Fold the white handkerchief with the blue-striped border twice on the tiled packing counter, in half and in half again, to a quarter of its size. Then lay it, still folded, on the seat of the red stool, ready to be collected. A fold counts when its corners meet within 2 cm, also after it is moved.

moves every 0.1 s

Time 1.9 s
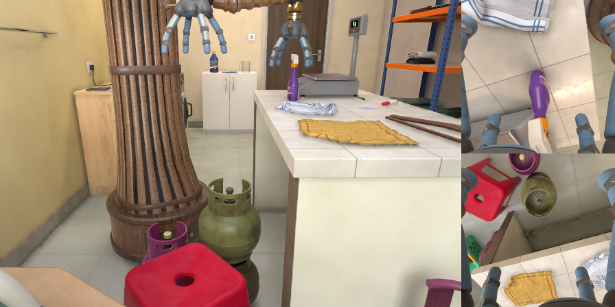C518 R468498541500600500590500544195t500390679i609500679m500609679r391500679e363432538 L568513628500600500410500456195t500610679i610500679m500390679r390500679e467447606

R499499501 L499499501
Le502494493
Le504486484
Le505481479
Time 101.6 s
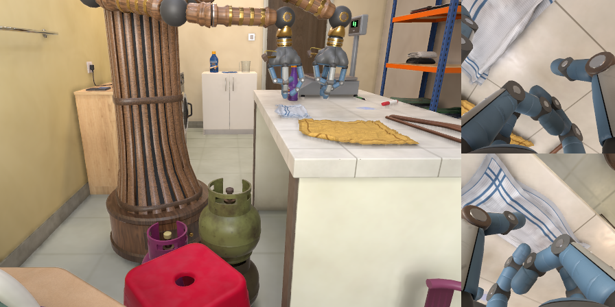C518 R553540574505600499510500600052t500463679i474500616m500535679r472500674e445463571 L592540571488599501510500600052t500537679i473500622m500465679r504500652e503430574

Rr512500494 Li501500496r507500494
Rr511500493 Li501500496r507500493
Rr511500493 Li501500496r507500493
Rr511500493 Li501500497r507500493
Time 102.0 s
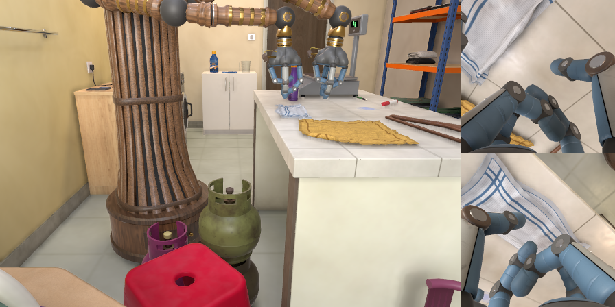C518 R553540574505600499510500600052t500463679i474500613m500535679r485500667e445463571 L592540571488599501510500600052t500537679i473500616m500465679r509500648e503430574

Rr510500492 Lr507500493
R498500501r510500492 Lr507500493
R497506501r510500492 Lt500498499r507500493
R497513502r509500491 Lt500496497r507500493
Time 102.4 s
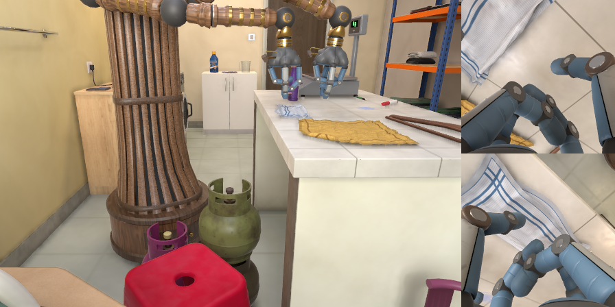C518 R553541574505600499510500600052t500463679i474500613m500535679r497500658e445464571 L592540571488599501510500600053t500537679i473500612m500465679r514500644e503430574

R496516501r509500492 Lt500495497r507500492
R496515501r508500493 Lr507500492
R497514501r507500494 Lt500498499r507500491
R498513501r507500494
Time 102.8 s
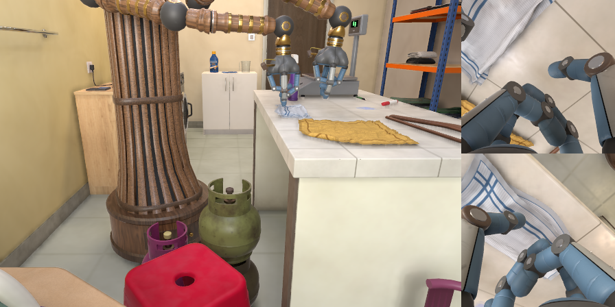C518 R552549574505600499510500600052t500463679i474500613m500535679r508500648e444467572 L592540571488599501510500600047t500532676i474500611m500465679r516500643e503430574

R498510501r507500494
R498507501r507500494
R498506500r507500493
R498506500t500503498i500500501r507500492 L498499500r507500491
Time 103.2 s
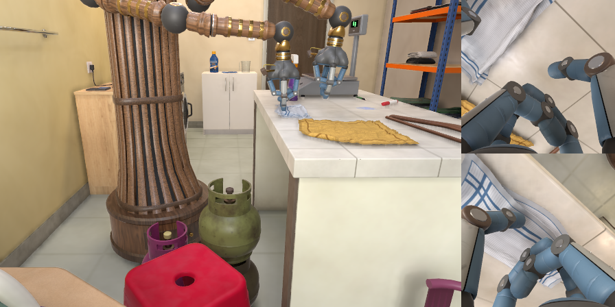C518 R552554575505600499510500600053t500462679i474500612m500535679r514500644e445469574 L592540571488599501510500600047t500532675i474500611m500465679r516500643e503430574

R498506501t500505497r507500492
R497505501r507500492
Rt500503498r507500492
R498502500500500500500r507500491
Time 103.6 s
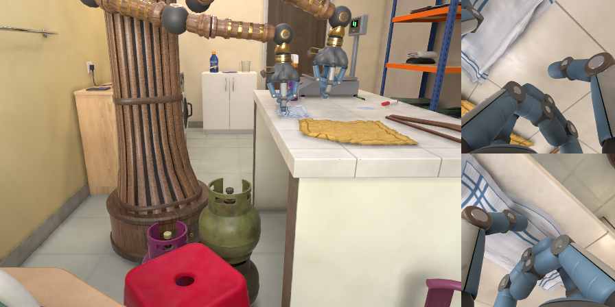C518 R552555575505600500510500600047t500467676i474500611m499534678r516500643e445470574 L592540571488599501510500600047t500532675i474500611m500465679r516500642e503430574

R498502500
hold
Rt500508503m500494501
Rt500505504
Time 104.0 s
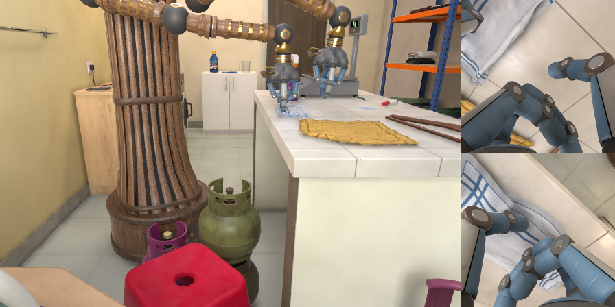C518 R552555575505600500510499600043t500470676i474500611m500532678r516500642e445470575 L592540571488599501510500600047t500532675i474500611m500465679r516500642e503431574

Rt500505504m500494501
Rt500505503m500494500
Rt500508501m500494500
Rt500511499m500494500
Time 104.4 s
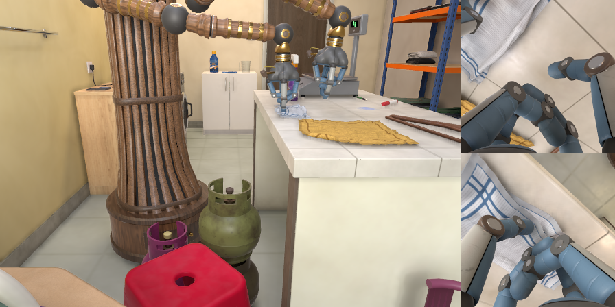C518 R552555574505600499510500600025t500480679i474500611m500524678r516500642e445470575 L592540570488599501510500600047t500532675i474500611m500465679r516500642e503431574

Rt500513496m500494500
Rt500515494m500494500
Rt500512494m500494500
Rm500494499
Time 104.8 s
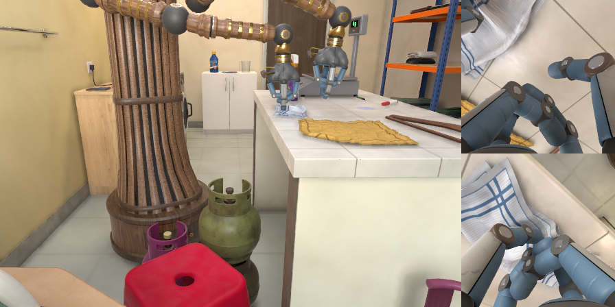C518 R552555575505600500510500600002t500495674i474500611m500516677r516500642e445470575 L592540571488599501510500600047t500532675i474500611m500465679r516500642e503431574

Rm500494499
Rm500494499
Rm500493498
R497502500500500499500m500492498
R497502500499500496500m500492497 L494499501
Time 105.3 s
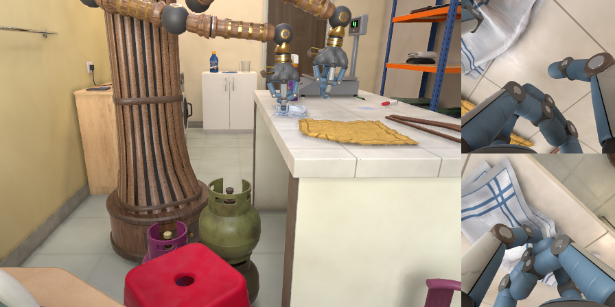C518 R552555575506600500510499600000t500494675i474500611m500514678r516500642e444470574 L592540571488599501510500600047t500532675i474500611m500465679r516500642e503431574

R496502499498500492500m500491497e483510476 L488499502
R495502499498500489500m500490496e476512469 L484499502499500500500
R495502500499500487500 L483499502
R495502501499500486500m500490495 L483501502
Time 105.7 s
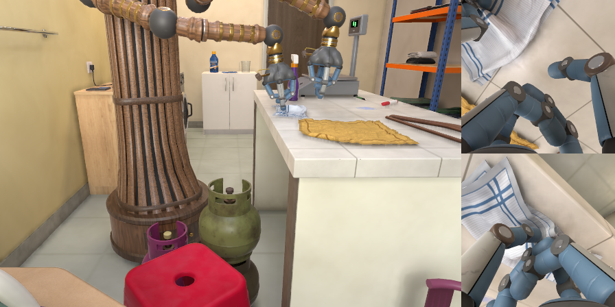C518 R552555574518598498510500600000t500493676i474500611m500513679r516500642e434475560 L587540571488599500509501600047t500532675i474500611m500465679r516500642e498429572

R495502501499500487500 L484502503499500500500
R496501500499500487500 L484503504
R497501501499500487500 L483504503
R496501501499500486500m500488493 L482506502499500501500e494500498
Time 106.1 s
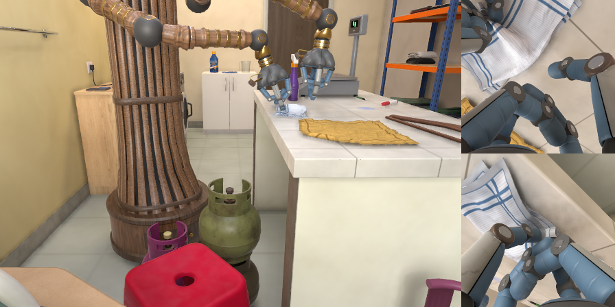C518 R552555574537593497510500600000t500493676i474500611m500513679r516500642e423483551 L580542572488599499509502600047t500532675i474500611m500465679r516500642e492428570

R496500501498500486500m500489494 L483508502e494502498
R496500501498500488500m500490495 L485513503e496507498
R497499501499500490500 L487518502500499500500
R498499501500500494500 L493516501
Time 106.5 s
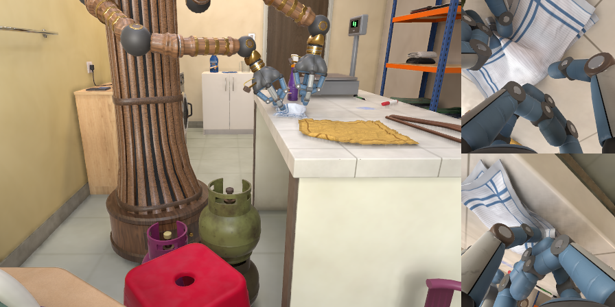C518 R551555574555583494510500600000t500493676i474500611m500513679r516500642e413490547 L573549573487599498509503600047t500532675i474500611m500465679r516500642e490429569

L497512501
L499510501
L499509501
L498508500
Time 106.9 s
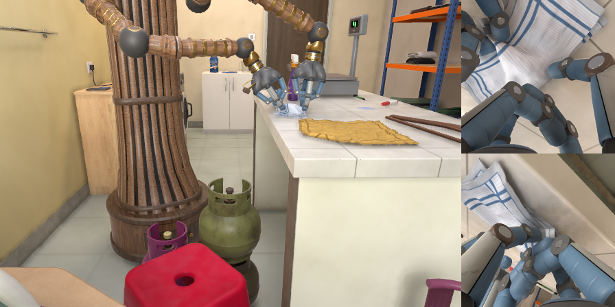C518 R551555575557582495510500600000t500493676i474500611m500513679r516500642e412491546 L573554573487599498509503600047t500532675i474500611m500465679r516500642e490433569

L498507501
L499504501
hold
Lt500501500
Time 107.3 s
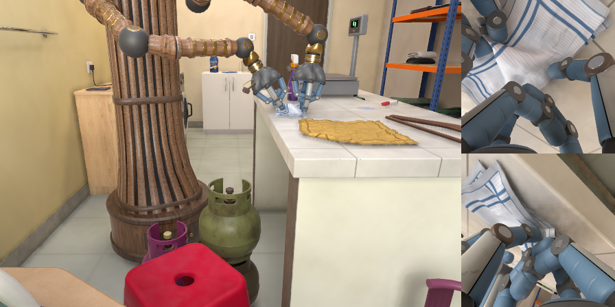C518 R551555575557582495510500600000t500493676i474500611m500513679r516500642e412491546 L573555573488599498509503600045t500531675i474500611m500466678r516500642e490434569

hold
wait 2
Lt500495504m499506500
hold
Lt500495504m499506500
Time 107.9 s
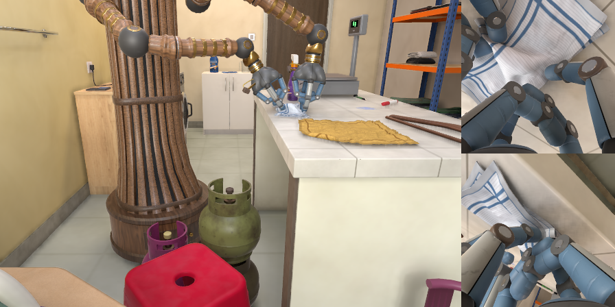C518 R551555575557582495510500600000t500493676i474500611m500513679r516500642e412491546 L573555573488599498509503600034t500525677i474500611m500471678r516500642e490434569

L498503500t500495503m500506500
Lt500494502m500506500
Lt500491500m500506500
Lt500489498m500506500
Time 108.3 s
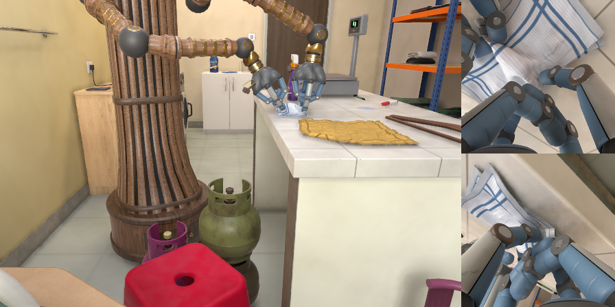C518 R551555575557582495510500600000t500493676i474500611m500513679r516500642e412491546 L573555573488599499509502600016t500513677i474500611m500478678r516500642e490434569

Lt500487496m500506500
Lt500488495m500506500
Lm500506499
L498502502m500506500
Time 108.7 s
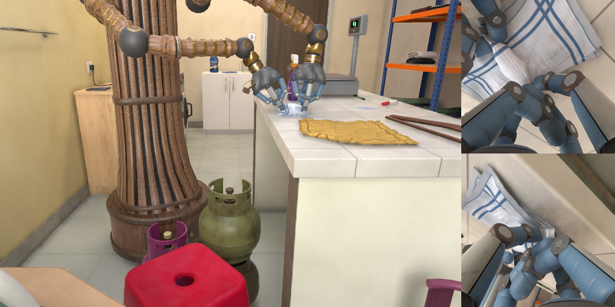C518 R551555575557582495510500600000t500493676i474500611m500513679r516500642e412491546 L573555572488599498509503600003t500504674i474500611m501482678r516500642e490434569

hold
hold
Lm499507498
Lt500495497m499508498
R499496500500500503500 L498500501501500503500e509501503
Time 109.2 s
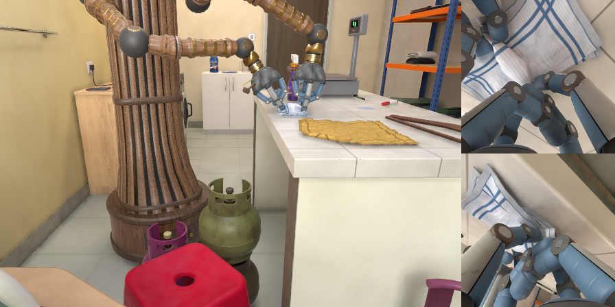C518 R551555575556583495510500600000t500493676i474500611m500513679r516500642e412491546 L573555572487599498509503600002t500505675i474500611m501484679r516500642e490434569

R499492500501500507500 L499495501502500506500m499509497
R500488500501500510500 L500490502502500508500m499510496
R499487500501499511500 L500486502503500509500m499511495
R498484499501499511500 L500484501502500509500
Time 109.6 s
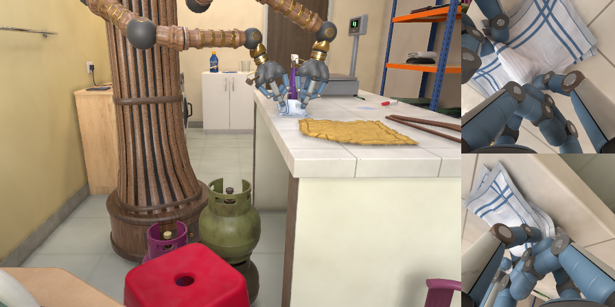C518 R551551574545589496509500600000t500493676i474500611m500513679r516500642e419484548 L573552573477597501508501600001t500505675i474500611m501485680r516500642e497433572

R498484500501499512500 L499483500502499509500m499512494
R497481500501498512500 L499479500502498509500
R496477500501497511500 L499476500501498509500e519496509
R493471498500495508500e512476502 L496471502500495507500e514487507
